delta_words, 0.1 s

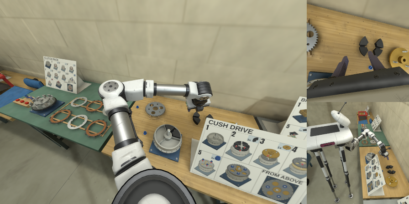R 256 460 435, 21 90 39, 97 -25 3, 60. Base. Camera 1468, 0 68 73, 100 0 0

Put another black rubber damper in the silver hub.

R right 25 down 23 away 17 tipnear 11 cw 7 tipleft 9 B500500500
